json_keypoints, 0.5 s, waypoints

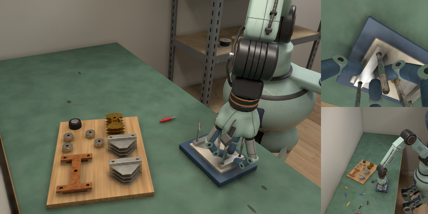R 393 177 39, -1 -6 -100, -19 -98 6, 19, tips 0 -26 132, 11 8 132, -11 8 132. Base. Camera 890 457 497, -59 -62 -52, -74 67 3
{"arm": {"points": [394.7, 183.3, 158.4, 397.2, 195.8, 37.5, 389.8, 157.5, 39.7], "thumb": [0.0, -25.8, 132.5], "index": [10.8, 7.9, 132.3], "middle": [-11.0, 7.9, 131.8]}, "base": [0.0, 0.0, 0.000]}

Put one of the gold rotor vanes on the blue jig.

{"arm": {"points": [398.3, 174.4, 233.6, 401.7, 191.4, 112.4, 392.5, 144.0, 115.2], "thumb": [0.0, -22.7, 132.6], "index": [18.5, 11.3, 132.9], "middle": [-18.6, 11.3, 132.4]}, "base": [-0.1, 0.2, 0.000]}
